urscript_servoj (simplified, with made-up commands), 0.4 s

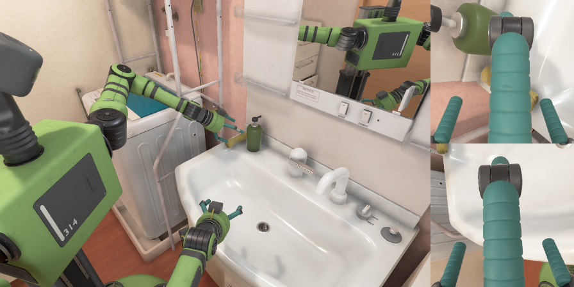R joints 71 11 -98 98 -112 25 -148, 385 225 90, 1 84 -54, 86 -29 -43, 102. L joints 75 120 -105 112 26 -22 44, 334 645 115, 67 42 -62, 20 -90 -39, 102. Torso joints 672. Camera 526 -277 734, -24 77 -59, 96 27 -4
right: servoj([1.2411, 0.1857, -1.7084, 1.7035, -1.9467, 0.4296, -2.5798])
right: rq_move(0)
left: servoj([1.3037, 2.0960, -1.8333, 1.9612, 0.4606, -0.3872, 0.7637])
left: rq_move(0)
set_torso([0.672])

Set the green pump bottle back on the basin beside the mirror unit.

right: servoj([1.2414, 0.1857, -1.7080, 1.7035, -1.9475, 0.4304, -2.5791])
left: servoj([1.2975, 2.1525, -1.8318, 2.0213, 0.4509, -0.3900, 0.7605])
